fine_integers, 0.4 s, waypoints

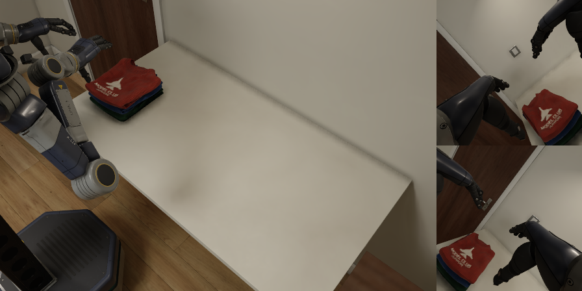R 400 -81 1124, 47 18 -86, 81 30 50, 96, tips 15 -12 123, 21 104 125, 4 106 125, -13 106 121, -28 105 102. L 390 85 1111, 52 -13 -85, -82 20 -53, 96, tips 15 13 123, 21 -104 125, 4 -107 126, -13 -107 121, -28 -104 102. Base. Camera -100 -1008 1897, 49 41 -77, 65 -76 0
39963,-8141,112365,15808,22819,6151,9600,1484,-1246,12291,2087,10435,12468,378,10634,12507,-1253,10648,12141,-2832,10458,10211,38996,8541,111099,-16895,21394,-6213,9600,1487,1255,12288,2088,-10376,12487,417,-10653,12557,-1252,-10696,12126,-2828,-10437,10223,0,0,0

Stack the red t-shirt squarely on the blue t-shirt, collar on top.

39933,-8160,112565,15815,22816,6145,9600,1493,-1216,12333,2086,10542,12431,385,10669,12569,-1243,10588,12135,-2820,10382,10233,39040,8630,111277,-16899,21386,-6215,9600,1497,1199,12333,2089,-10605,12459,423,-10673,12554,-1246,-10716,12120,-2796,-10393,10184,3,-20,0
